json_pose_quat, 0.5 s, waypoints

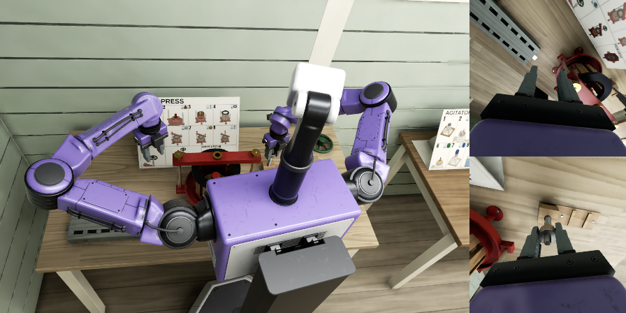R 469 -199 122, 0 0 -100, 20 -98 0, 31. L 421 270 300, -1 0 -100, 44 -90 0, 41. Base. Camera -317 287 1198, 58 -24 -78, -27 -96 9
{"right": {"position": [0.469, -0.199, 0.122], "rotation": [0.001, -0.995, -0.102, -0.001], "gripper": 0.031}, "left": {"position": [0.421, 0.270, 0.300], "rotation": [0.000, -0.974, -0.226, 0.003], "gripper": 0.041}, "base": [0.000, 0.000, 0.000]}

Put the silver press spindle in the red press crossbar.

{"right": {"position": [0.469, -0.173, 0.228], "rotation": [0.000, -0.975, -0.221, 0.001], "gripper": 0.021}, "left": {"position": [0.420, 0.270, 0.300]}}
